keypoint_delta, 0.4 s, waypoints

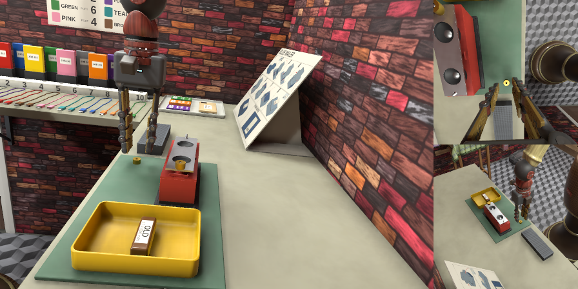R -138 230 583, 0 100 0, -100 0 -3, 32. Camera 286, 4 35 94, 99 -12 0

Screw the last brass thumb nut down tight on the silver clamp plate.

R498520498500500499500500500
